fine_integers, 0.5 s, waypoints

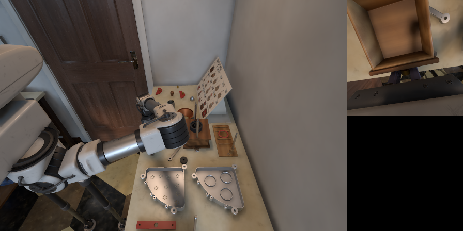R 449 403 77, 6 -1 -100, 7 -100 1, 21. Base. Camera 618 -244 786, -6 74 -67, 100 3 -5
44904,40253,7668,31257,1091,959,2089,0,0,0

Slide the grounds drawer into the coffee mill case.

47113,43069,3240,31279,-1154,965,0,1,-9,-1
